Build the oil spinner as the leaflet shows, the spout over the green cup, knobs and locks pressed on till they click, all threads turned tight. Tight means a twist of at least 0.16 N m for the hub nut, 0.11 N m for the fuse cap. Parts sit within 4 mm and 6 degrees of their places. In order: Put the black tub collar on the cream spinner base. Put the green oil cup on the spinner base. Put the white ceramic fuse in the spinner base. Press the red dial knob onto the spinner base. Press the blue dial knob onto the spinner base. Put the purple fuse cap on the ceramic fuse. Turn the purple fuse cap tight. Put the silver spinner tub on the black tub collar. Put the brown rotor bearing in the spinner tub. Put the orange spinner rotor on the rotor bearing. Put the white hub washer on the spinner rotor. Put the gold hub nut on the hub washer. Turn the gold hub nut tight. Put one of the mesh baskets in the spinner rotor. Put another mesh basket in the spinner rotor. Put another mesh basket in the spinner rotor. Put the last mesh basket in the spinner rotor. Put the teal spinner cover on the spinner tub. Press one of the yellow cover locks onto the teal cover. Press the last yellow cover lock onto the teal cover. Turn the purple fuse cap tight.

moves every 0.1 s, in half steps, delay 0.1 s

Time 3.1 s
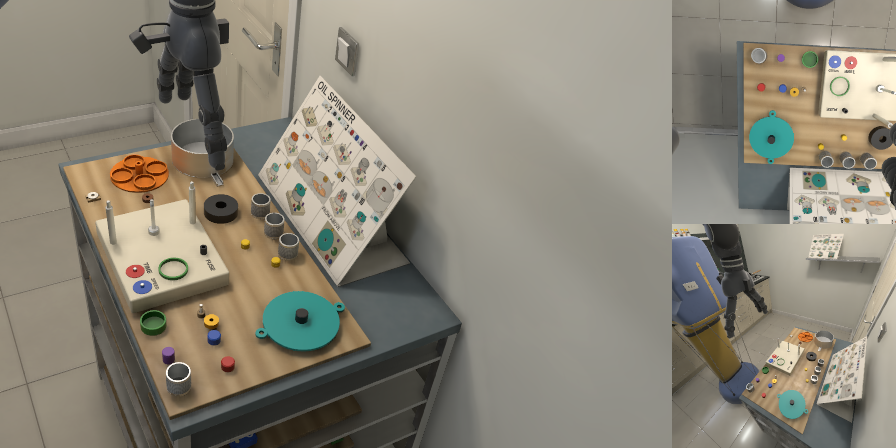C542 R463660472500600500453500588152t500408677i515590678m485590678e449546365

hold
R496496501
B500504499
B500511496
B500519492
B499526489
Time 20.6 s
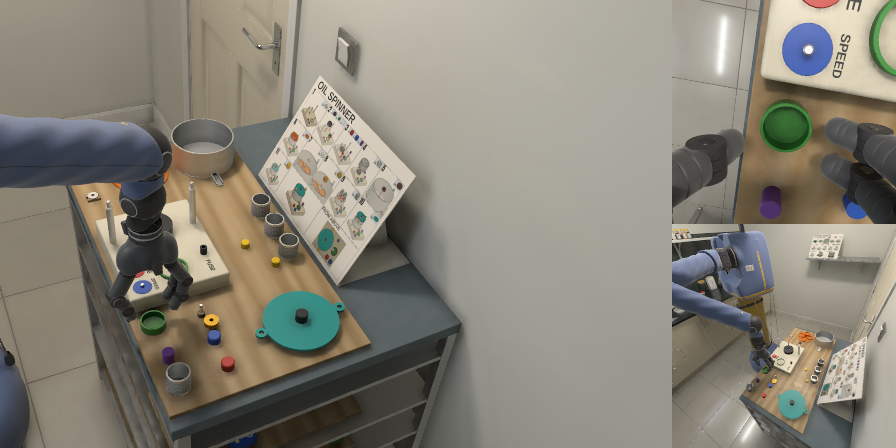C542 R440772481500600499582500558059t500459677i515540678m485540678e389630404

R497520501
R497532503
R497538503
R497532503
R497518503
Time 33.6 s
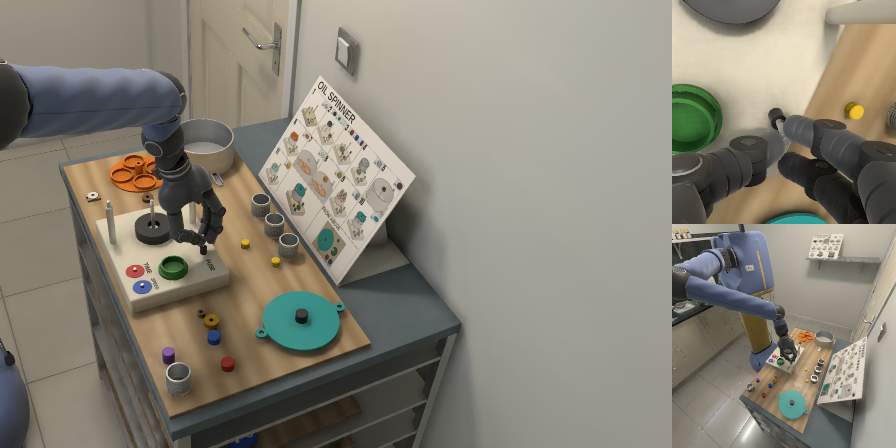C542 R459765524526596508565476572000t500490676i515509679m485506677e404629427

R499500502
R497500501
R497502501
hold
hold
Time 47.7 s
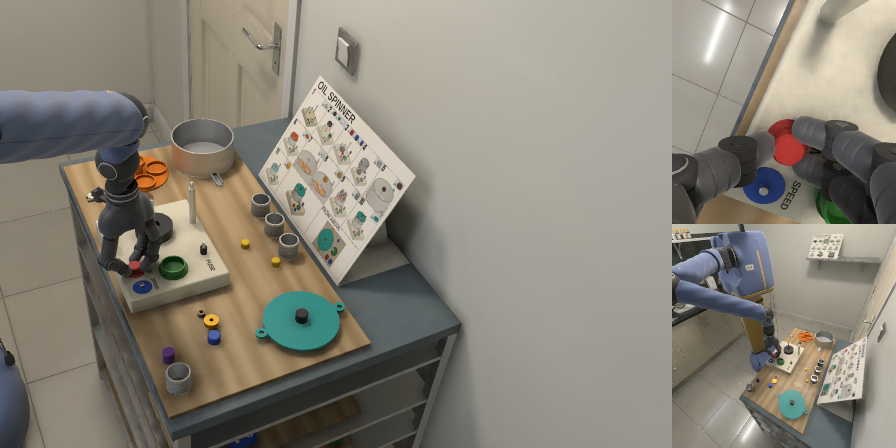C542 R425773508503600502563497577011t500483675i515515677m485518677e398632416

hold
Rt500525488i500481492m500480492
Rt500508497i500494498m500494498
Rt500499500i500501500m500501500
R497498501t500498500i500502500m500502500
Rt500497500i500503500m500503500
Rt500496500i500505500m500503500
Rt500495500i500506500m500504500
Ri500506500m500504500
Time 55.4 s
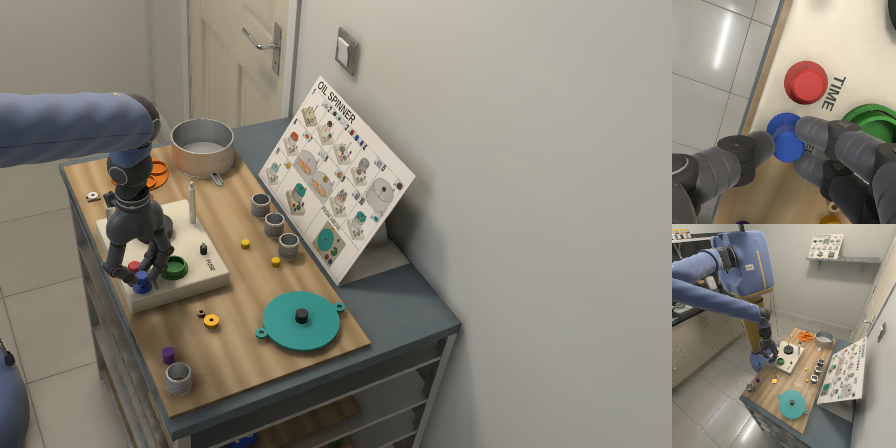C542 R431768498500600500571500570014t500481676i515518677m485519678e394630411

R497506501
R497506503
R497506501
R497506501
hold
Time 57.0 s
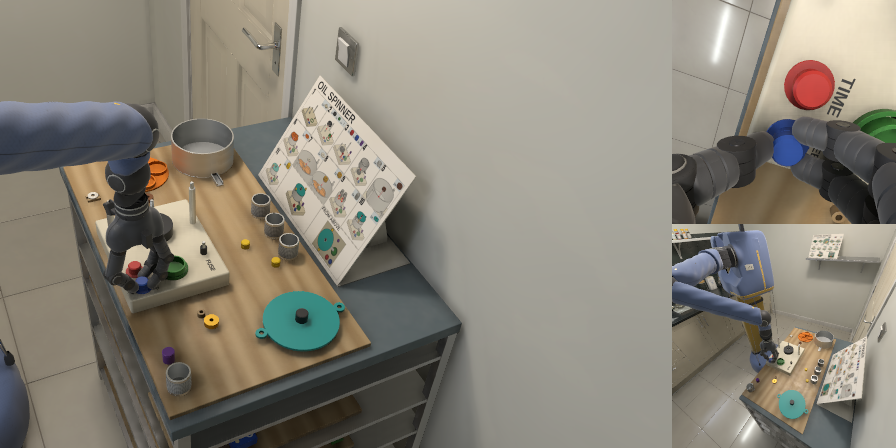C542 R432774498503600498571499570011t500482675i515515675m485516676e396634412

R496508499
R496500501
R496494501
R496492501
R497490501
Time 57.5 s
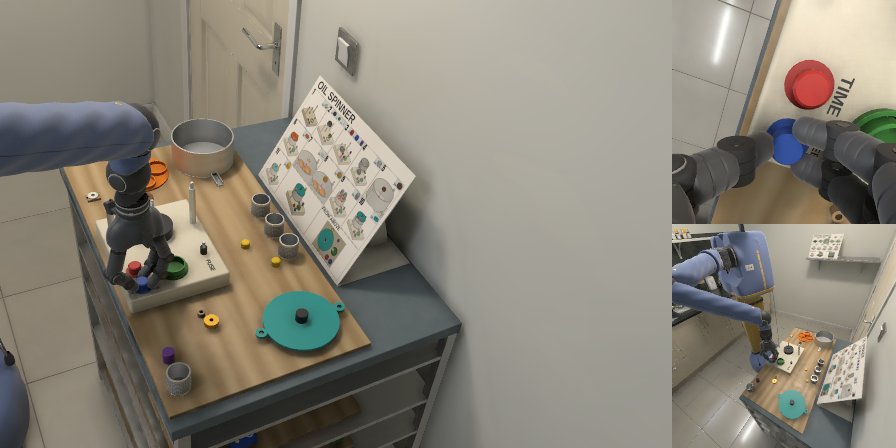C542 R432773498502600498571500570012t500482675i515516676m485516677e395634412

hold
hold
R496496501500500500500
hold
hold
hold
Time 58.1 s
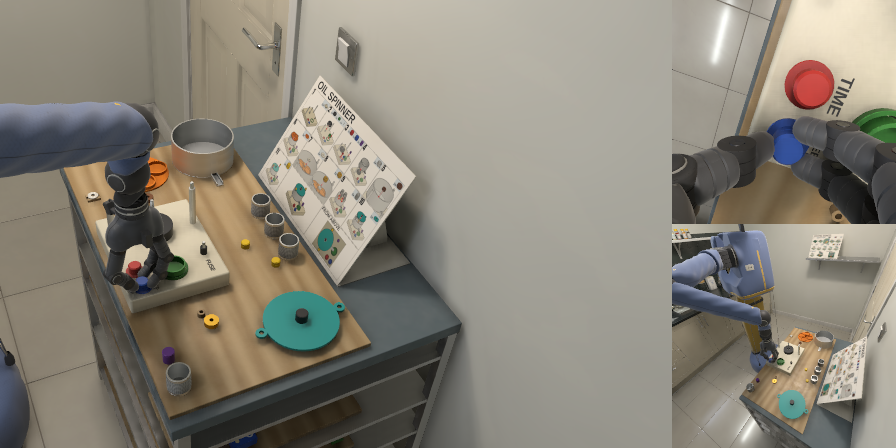C542 R431773497503600499571499570012t500482675i515516676m485517677e395633411

R497496501500500500500
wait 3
Rt500525488i500482493m500480492
Rt500508497i500495498m500494498
Rt500499500i500501500m500501500
Rt500498500i500502500m500502500
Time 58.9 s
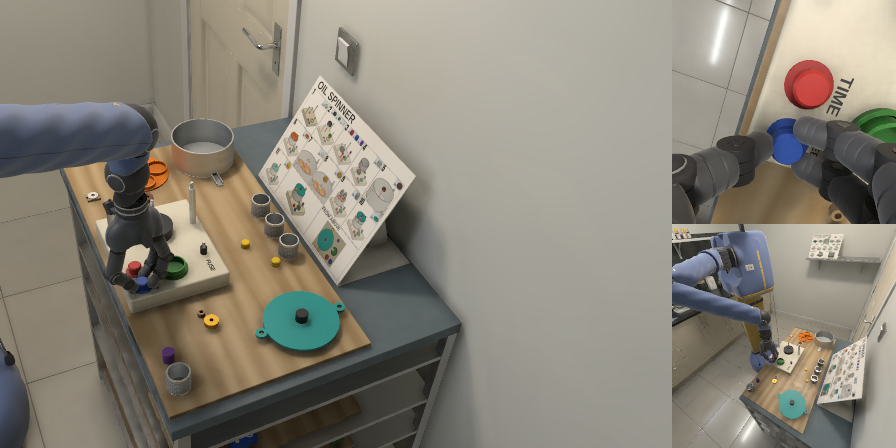C542 R431773498503600499571499570014t500481676i515517676m485517677e395634411

R497498501t500497500i500503500m500503500
Rt500497500i500503500m500503500
hold
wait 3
R497488501t500499500i500502500m500502500
R497478501497500501500t500498500i500503501m500503500
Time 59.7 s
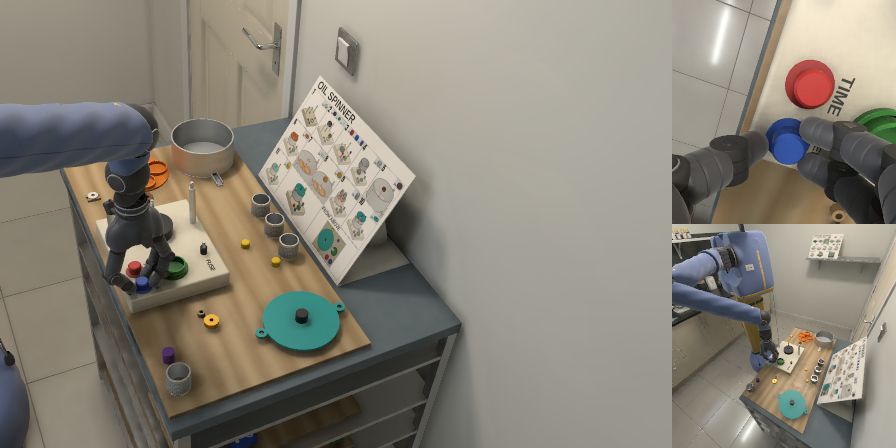C542 R431773497502600499571499570022t500477676i515521677m485522678e395634411

R497470501497496501500t500497500i500503501
R497464503500488500500i500503501m500502500
R498464499500470500500
R502466494500452500500e494472492
R509474486499436502500e492472491
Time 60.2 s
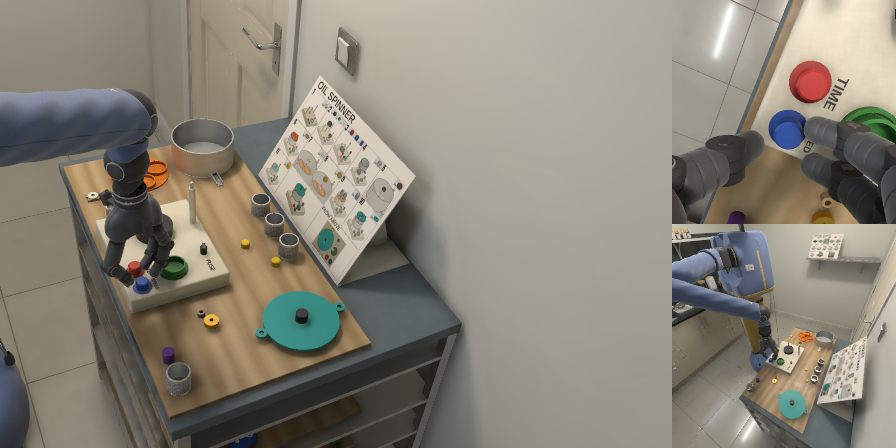C542 R431766497502600498563500578029t500474676i515525678m485525678e394629410

R513484475499428502500e488480485
R518498460501426503500e482488477
R527498450502426501500
R532508441500426500500
R533516433500426500500e485494482
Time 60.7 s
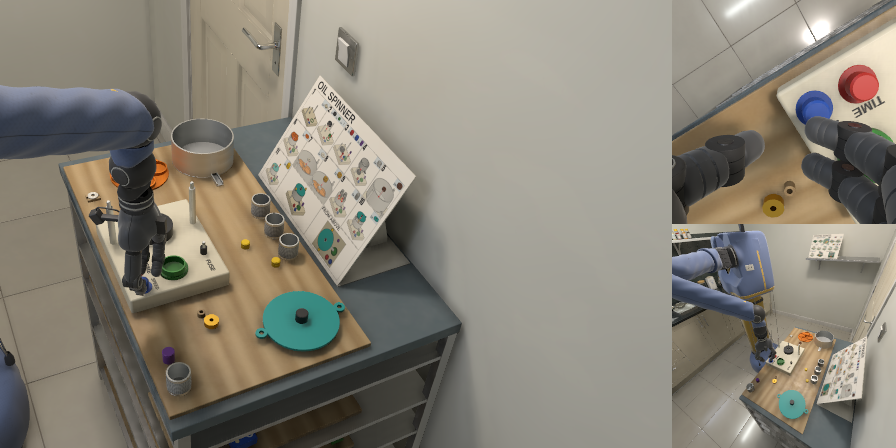C542 R436763489502600500503500600029t500474676i515525678m485525678e390623406

R535514434500426500500
R534512436500426500500
R530512442500424500500e482526477
R526510448498424499500e481542475
R519510456498426499500e487534483
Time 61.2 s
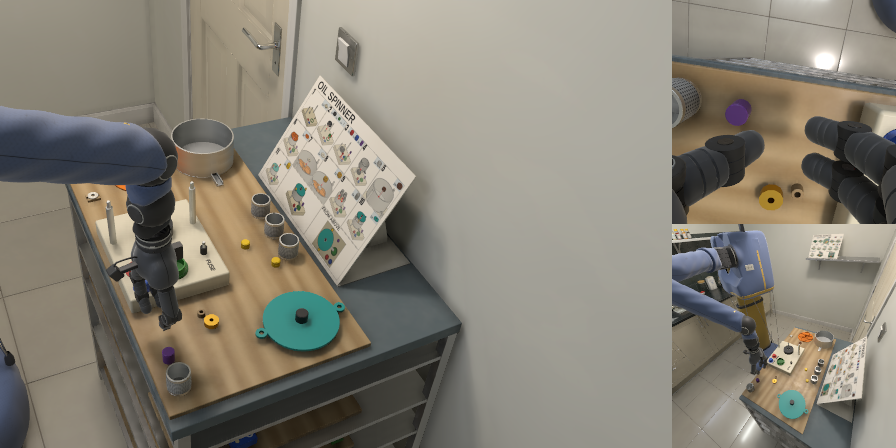C542 R446767471500600501439499579029t500473676i515525678m485525678e386623400

R518508464498428499500e499508497
R512510477498444499500
R509508486498460499500
R502510494500478500500
R501504498
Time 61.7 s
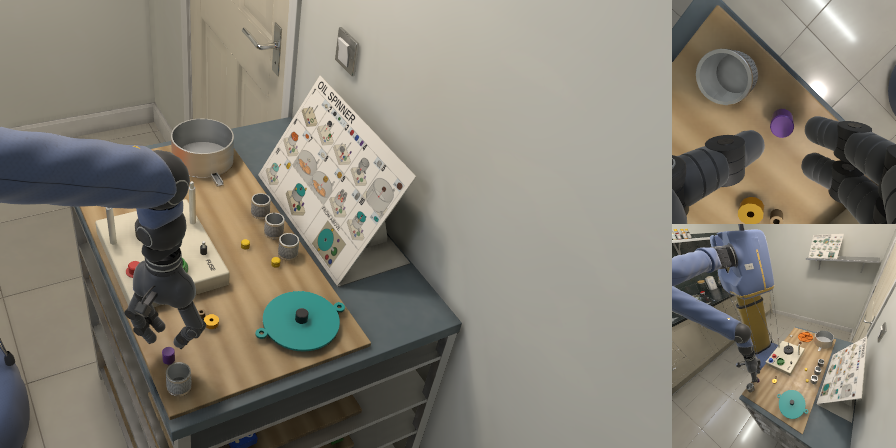C542 R451771462500600500406500534029t500473676i515525678m485525678e385626399

R498502499
hold
R497496503
hold
hold
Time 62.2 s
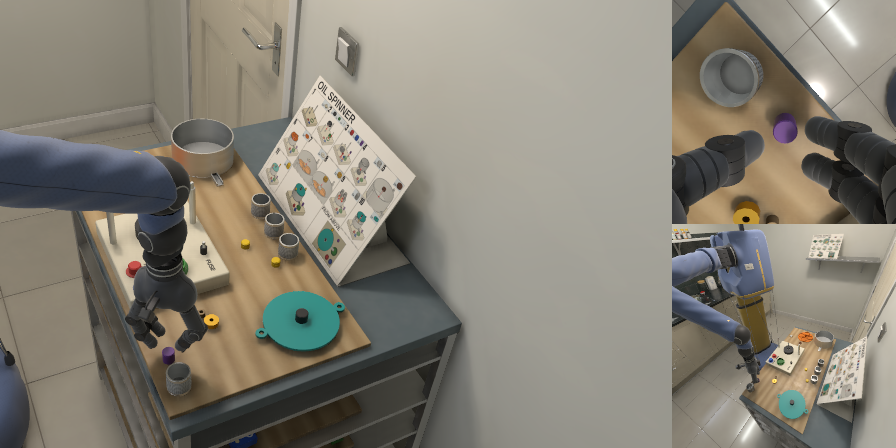C542 R451772462500600500405500531029t500473676i515525678m485525678e385627399

hold
R497506501e500518500
R497518501
R498532499e503538503
R502534501
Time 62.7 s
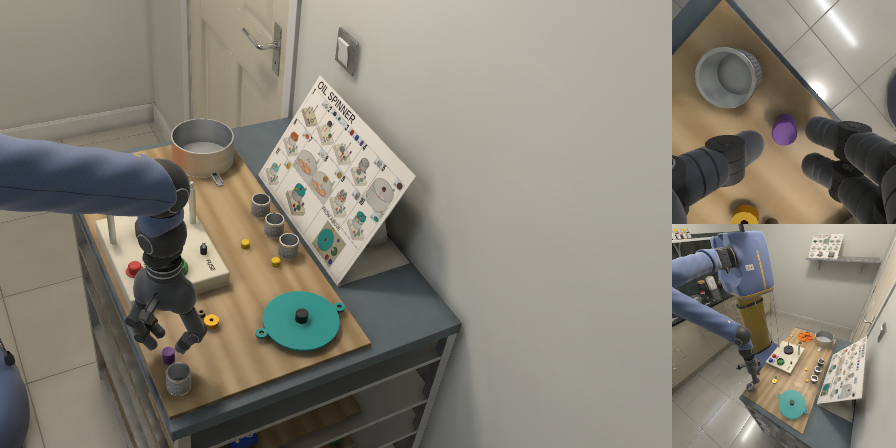C542 R451775462500600500405500531029t500473676i515525678m485525678e385629398

R497532501e503544503
R499518502
hold
R497498501
hold
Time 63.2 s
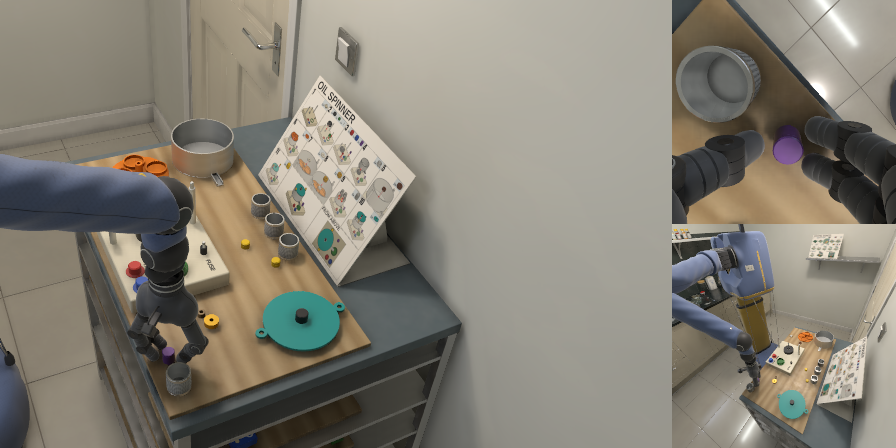C542 R452781461500600500405500531029t500473676i515525678m485525678e385636399

hold
Rt500503500i500497500m500497500
Rt500504500i500496500m500496500
Ri500496500
Rt500504500i500496500m500496500
Rt500504500i500496500m500496500
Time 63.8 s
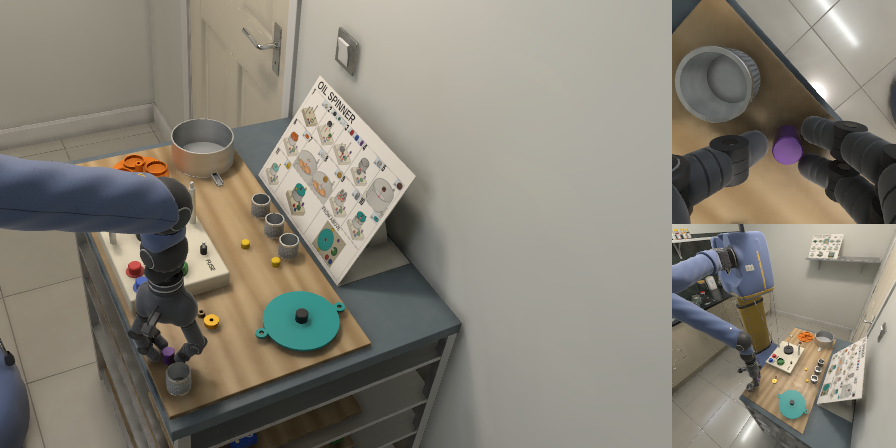C542 R451782462500600500405500531022t500477676i515522678m485522678e385636399

Rt500504500i500496500m500496500
Rt500504500i500496500m500496500
Rt500499500i500496500m500501500
Ri500495500m500501500
Rt500503499i500499499m500498499
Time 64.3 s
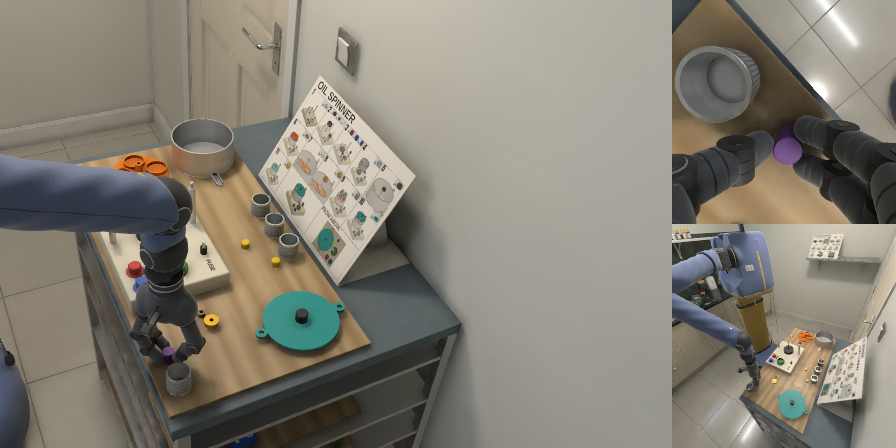C542 R451781462500600500405500531015t500481677i515517678m485518678e385636399

Rt500509497i500498498m500494498
Rt500508498i500498499
Rt500504499i500497499m500495499
R497492503t500504499i500496499m500494499
R499486504t500506498i500495498m500493498
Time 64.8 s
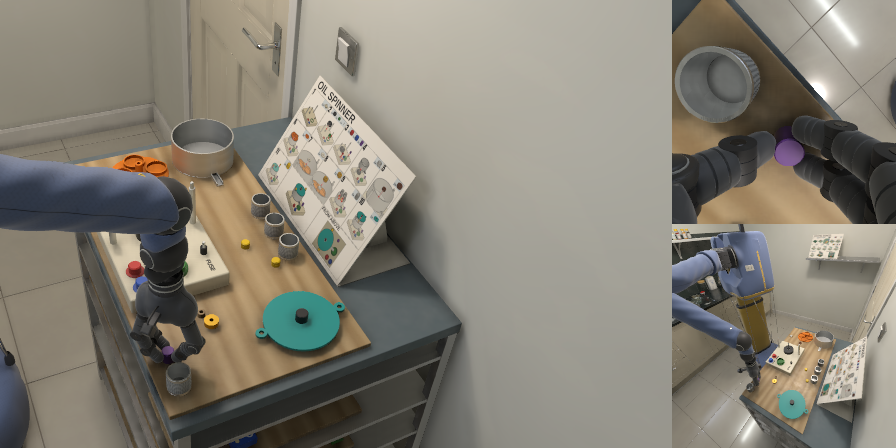C542 R451782462500600500405500531012t500483676i515515677m485518678e385636399

R500480506498498499500
R500478513498494499500t500507497m500492497
R500478525500480500500
R501480536500464500500t500508497
R503478547500446500500i500495498m500492497
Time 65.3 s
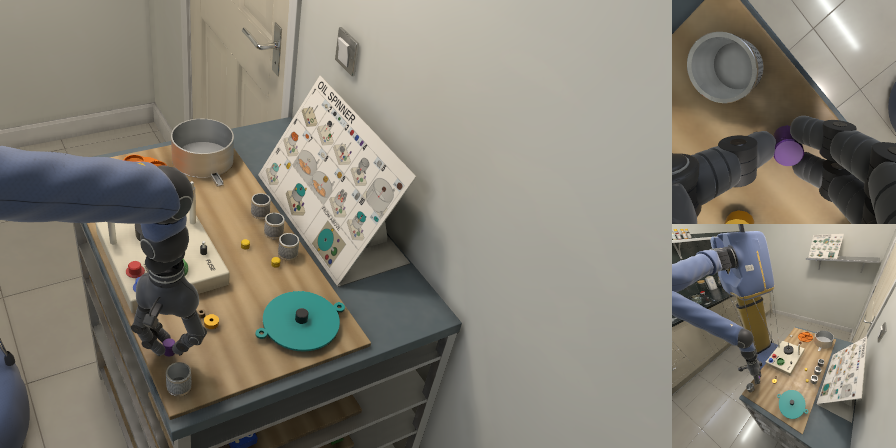C542 R452778464500600500403500524011t500483676i515514677m485518678e386634399

R506474559500432500500t500508497m500491497e533476541
R506472570500426500500t500509497i500494498m500490497e537470546
R506470576500424500500t500510496m500490496e539470553
R504472577500424500500e537476554
R507468578502424501500e537474559
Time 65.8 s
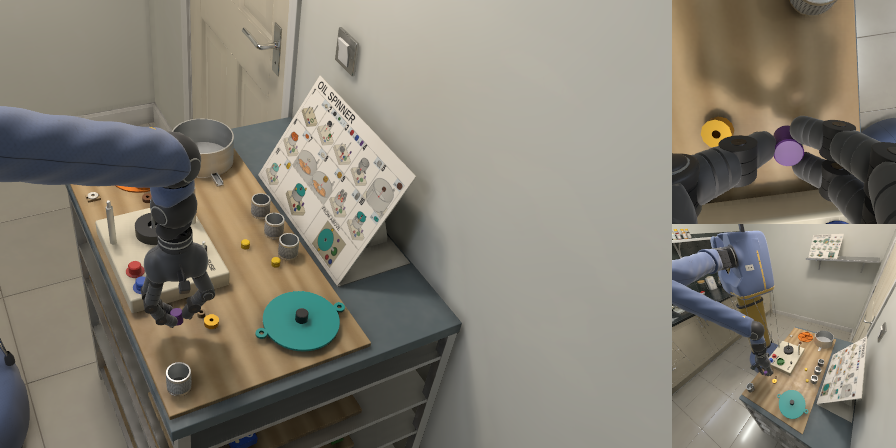C542 R453772480500600500407500464010t500483676i515514677m485518678e394627410

R506470576501426503500e537474561
R508468577500424500500e532488555
R506476576500424500500e528506549
R506474578500424500500
R506472578500424500500
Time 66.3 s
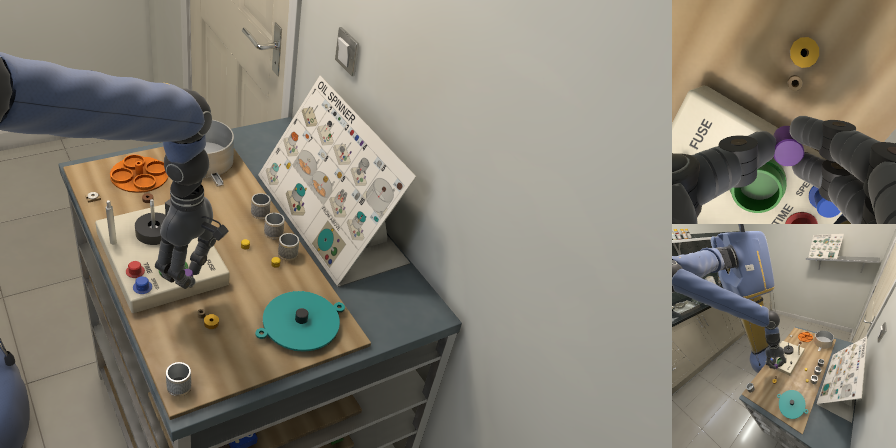C542 R456765500500600500452499412010t500483676i515514677m485517678e403621425

R505474573500424500500
R505480567502424501500
R505486561502424501500
R504492550502428501500e517496544
R502496543501432498500e513512530
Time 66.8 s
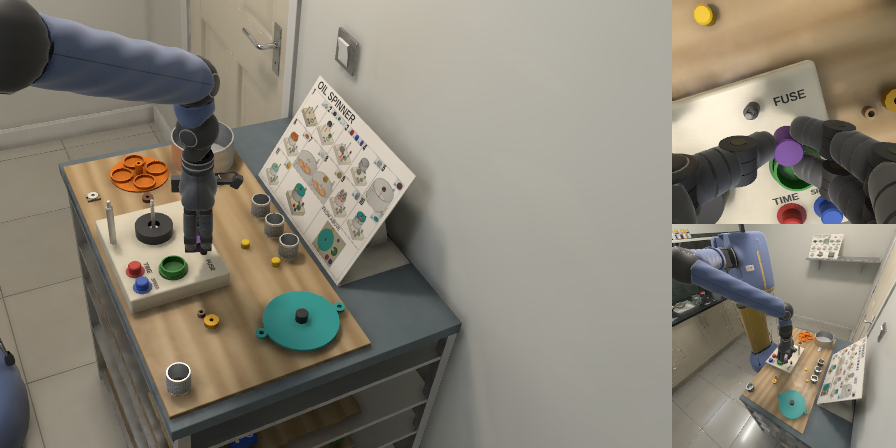C542 R457760519500600500521500402010t500483676i515514677m485517678e409615441

R500504532501450498500e511516525
R499508521500468500500e510512527
R498508512500484500500
R497506508
hold
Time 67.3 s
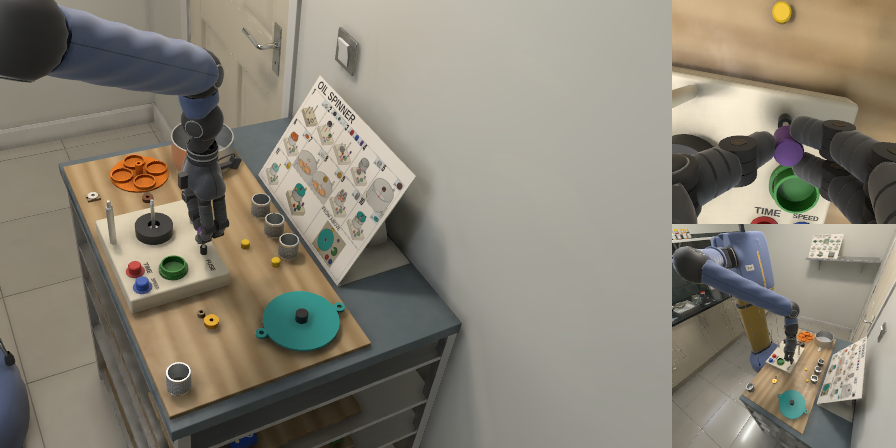C542 R458761526500600499558500419010t500483676i515514677m485517678e412616448

hold
hold
R499498504496500501500
R498500506489500501500
R500502506487500500500
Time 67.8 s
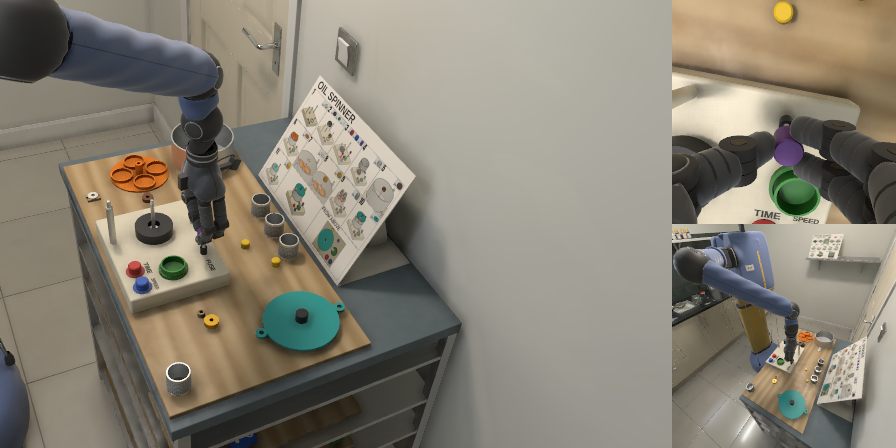C542 R458762526500600499559499419010t500483676i515514677m485517678e412616449

R500502506489500501500
R499506504494500500500
R497512501
R496516501498500499500i500495499m500489496
R497514501
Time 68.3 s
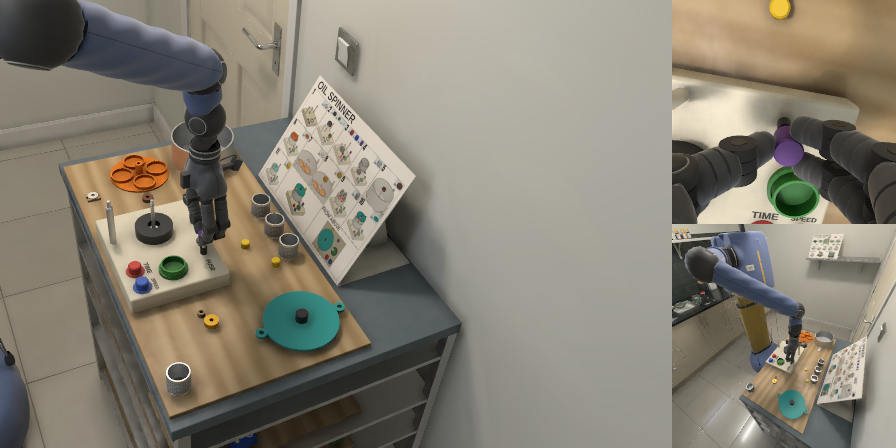C542 R459764527500600491559493419010t500483676i515514677m485517678e414617456

R499512502
R499508502
R497504501
hold
hold
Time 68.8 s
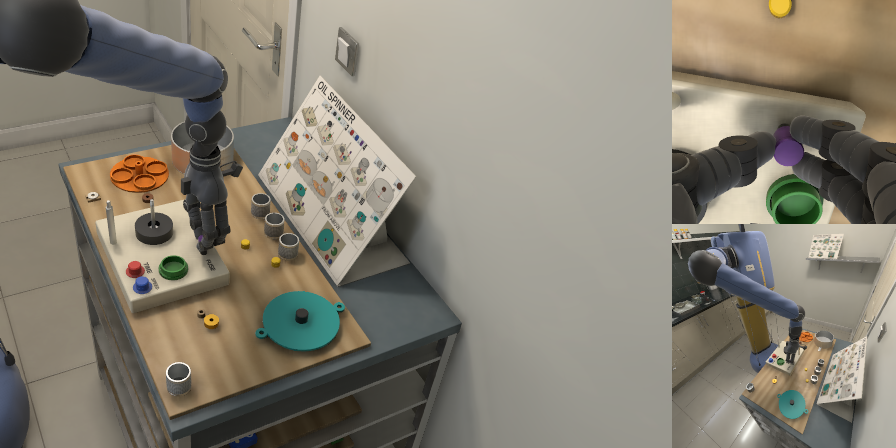C542 R459768527500600491559493419010t500483676i515513677m485517678e415619457

R497500501
R497502501
R497502501500506500500
R497500501500518500500
R499500502500552500500
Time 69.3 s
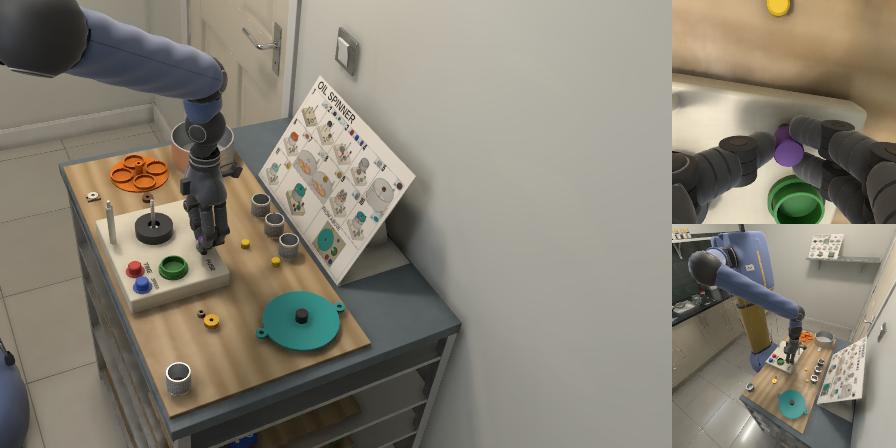C542 R459768527500600491556493417010t500483676i515513677m485517678e415620457

R502502501500588500500
R502500501500606500500
R501500498500610500500
R501500498498610499500e493544477
R499500497498610499500
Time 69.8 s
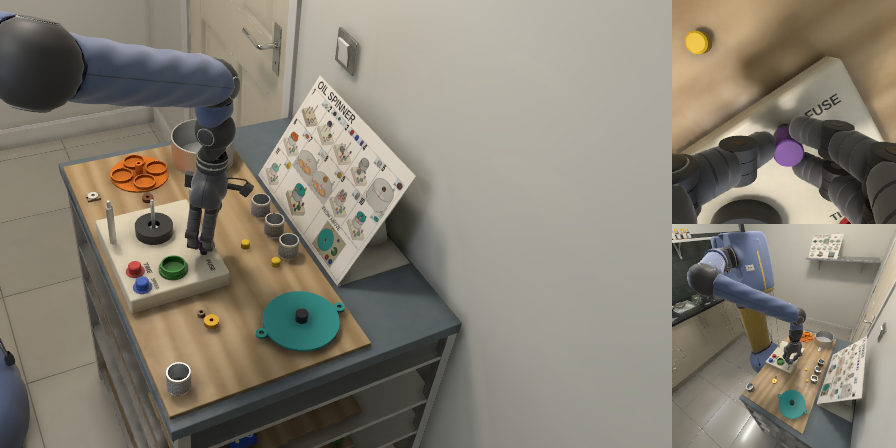C542 R460768527493600495476493403010t500483676i515513677m485517678e414629452

R498500499500608500500
R499500497500608500500
R497500497500604500500e485540463
R496500499498600499500
R496500499498600499500
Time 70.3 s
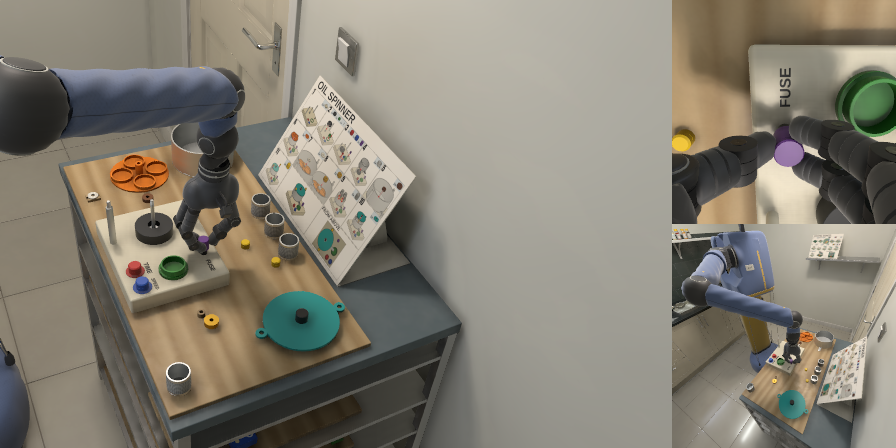C542 R460768526492600503406493466010t500483676i515513677m485517678e411639442

R494500500500600500500
R494500500501602498500e484536467
R494500500500598500500
R493500502500596500500
R493500502500596500500
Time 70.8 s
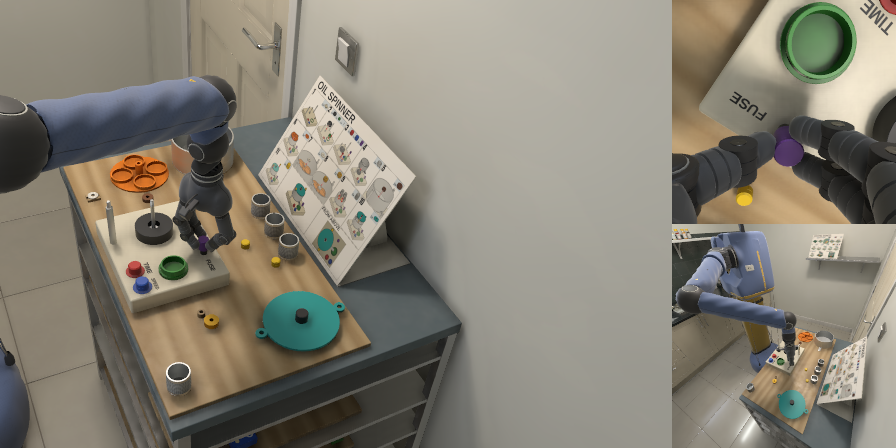C542 R459768525497600508416493553010t500483675i515513677m485517678e406647433

R493500502498596499500e487528483
R492500504498596499500
R494498504500594500500
R494500504501596498500
R494500504499594497500e497522503
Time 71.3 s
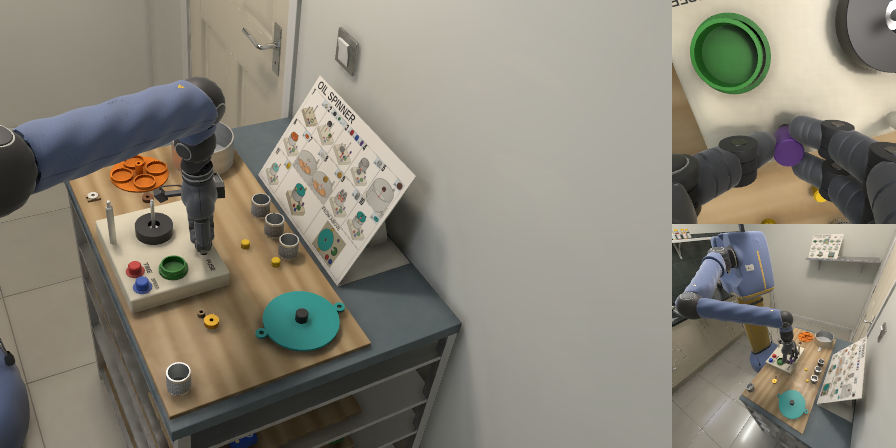C542 R458768525505600508488493599010t500483676i515513677m485517678e403655428

R496500505498592499500
R496500507500592500500
R496498505500592500500
R498498506500592500500e508514522
R498500506498592499500
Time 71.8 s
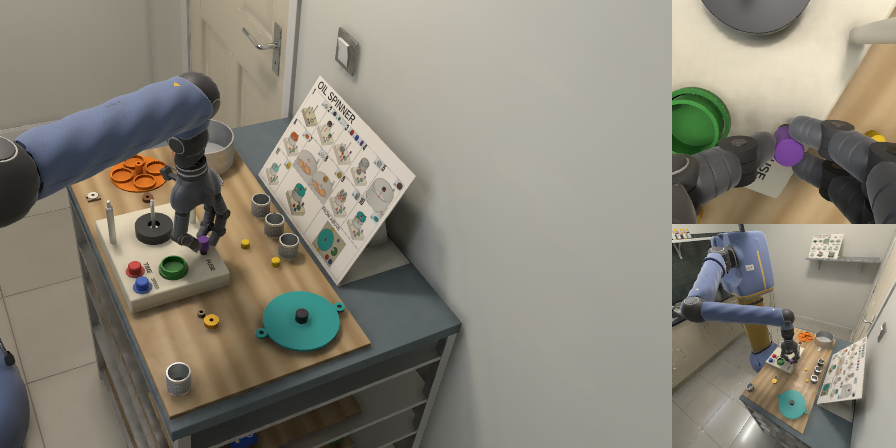C542 R458768526509600502567493573010t500483676i515513677m485517678e402661430

R498498506498592499500
R500498506498596499500
R501498504498596499500e511512531
R501498504498592499500e514494528
R499498504500560500500
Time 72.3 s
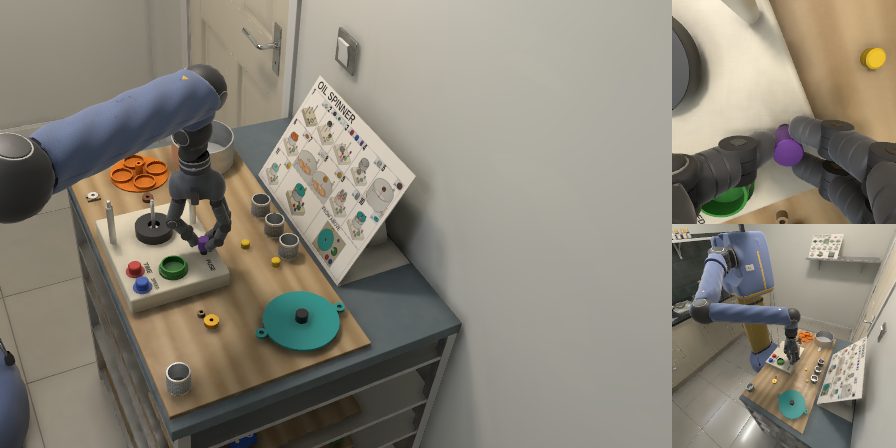C542 R458768527507600494600493496010t500483676i515513677m485517678e404664437

R499498502500522500500
hold
hold
R497498501500494500500t500505498i500498499m500493497e504486501
R497498501500486500500t500501500i500499500m500499500e506474500
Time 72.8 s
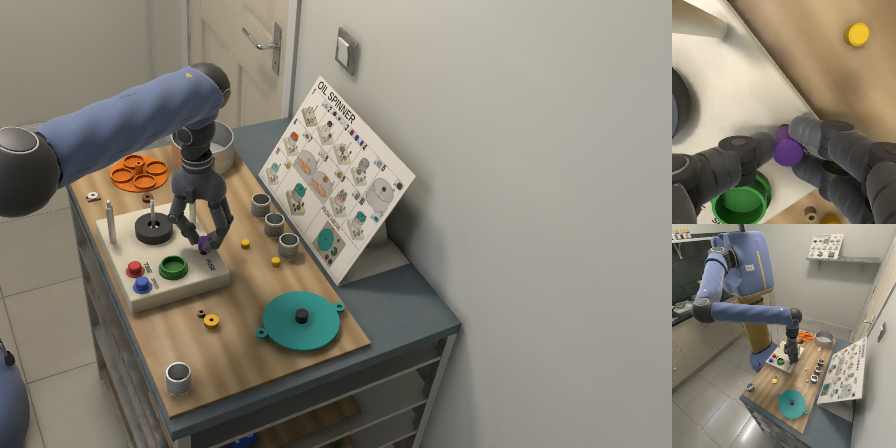C542 R458769527506600493597493478010t500483676i515513677m485517678e406663439

R498498499500476500500t500499500i500501500m500501500
R496498499501462503500t500498500i500503500m500503500
R497498497503438505500t500497500i500504500m500504500
R499496497504418506500t500497500i500503500
R499494497504408506500i500502500
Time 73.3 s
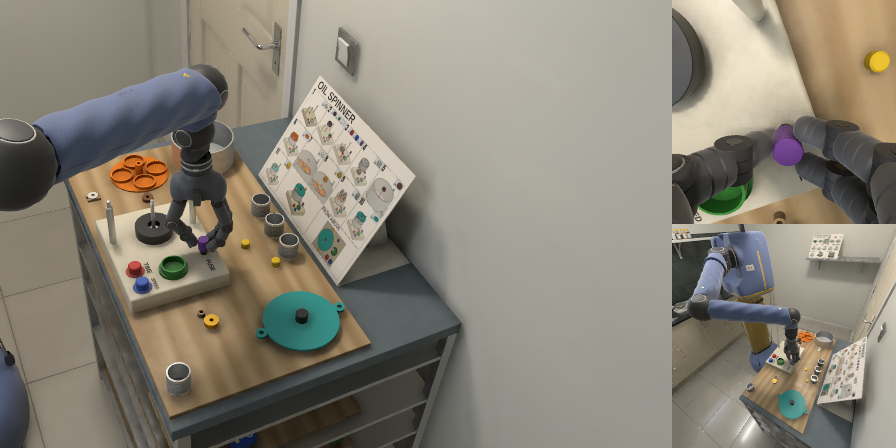C542 R458769526505600496599495516017t500479676i515517678m485521678e406659437

R499496497502406507500e503478497
R500496500502406507500
R501494503500406506500t500501500
R499496502499406504500i500502500
R499496502499402502500t500499500i500503500e509476511
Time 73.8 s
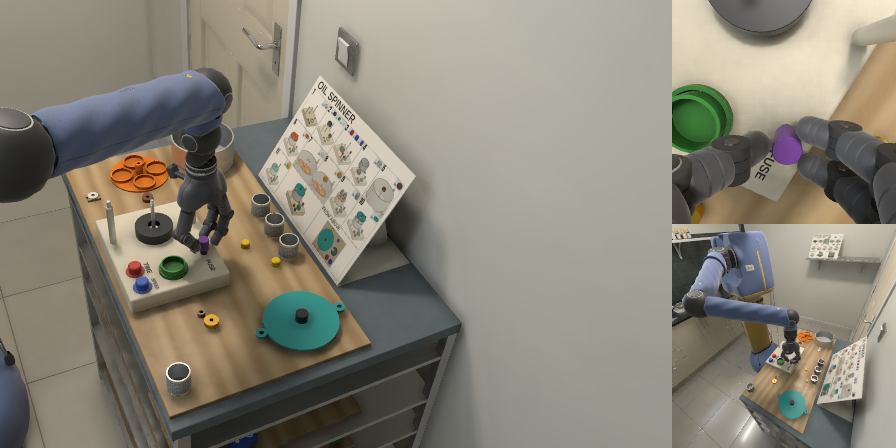C542 R458768526501600500552500586019t500478676i515518678m485522678e406654435

R502496501500402500500i500503500
R499496502500402500500
R499496502500404500500t500499500i500502500m500501500
R499496502500402500500e506476508
R499498502500400500500
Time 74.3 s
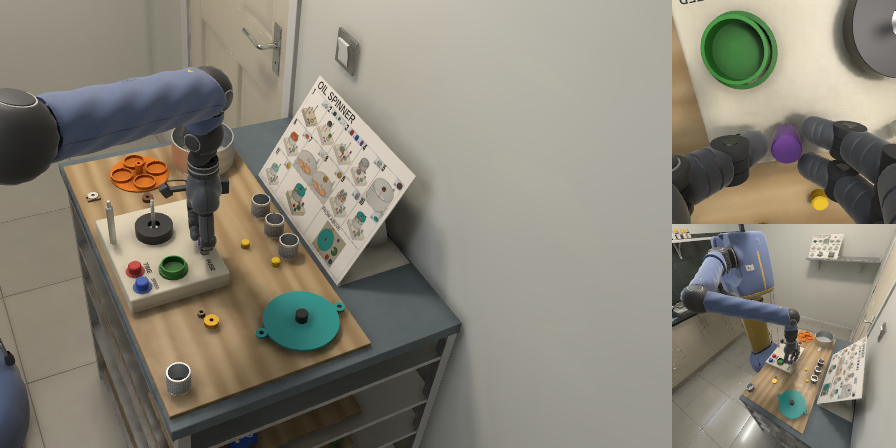C542 R459768526500600500465500594023t500477676i515522678m485522678e408647437

R499496504500400500500
R499498504500400500500e508474513
R499496504500400500500
R499496504502398501500
R497496503502400501500e509472516
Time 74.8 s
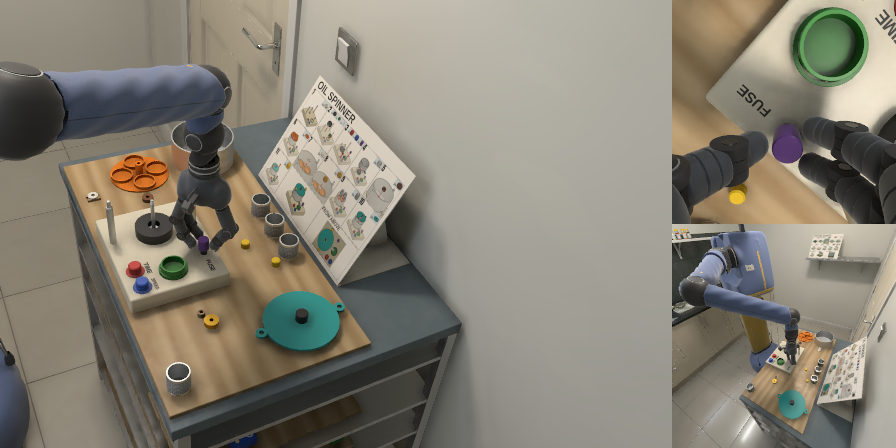C542 R459768526500600500404500527024t500477676i515523678m485523678e410639440

R497496503500398500500
R497496503500398500500
R497498503500398500500
R499496504500398500500e508468520
R497496503500398500500
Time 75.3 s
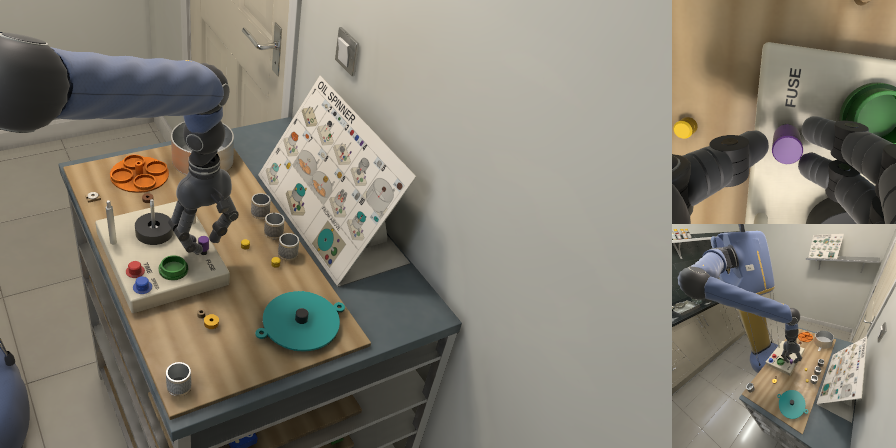C542 R459768526500600500421500438024t500477676i515523678m485523678e411631443

R497496503502398501500
R495498503502398501500
R495496503500400500500e506466525
R495496503500398500500
R495496503500398500500
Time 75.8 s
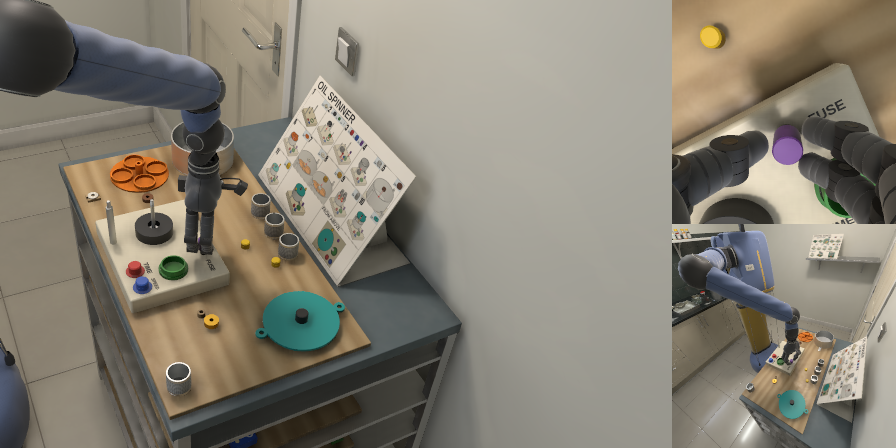C542 R459768527500600500504500400024t500477676i515523678m485523678e413622449

R496496501502394501500
R497496501502394501500e504464531
R496496499500396500500
R497494501500426500500
R497496501500468500500
